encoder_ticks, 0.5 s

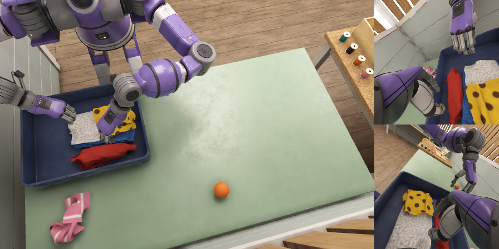R joints 130 80 -102 132 105 -54 -23, 370 -182 180, 1 0 -100, 34 94 1, 31, tips 15 24 124, 21 70 125, 4 70 125, -13 70 121. L joints 103 34 -68 111 73 -71 14, 478 -11 190, 1 0 -100, -50 87 0, 31, tips 15 -24 124, 21 -69 125, 4 -70 125, -13 -70 122. Torso joints 406. Base. Camera 847 165 1040, -36 10 -93, 24 97 1
3527,2961,892,3553,3243,1439,1788,31,15,24,124,21,70,125,4,70,125,-13,70,121,3217,2433,1271,3314,2882,1246,2208,31,15,-24,124,21,-69,125,4,-70,125,-13,-70,122,406,0,0,2048

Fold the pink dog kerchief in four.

3529,2966,894,3562,3240,1438,1794,31,15,24,124,21,70,125,4,70,126,-13,70,121,3217,2437,1272,3325,2881,1244,2215,31,15,-24,124,20,-70,125,4,-70,125,-13,-70,122,405,72,-13,2051
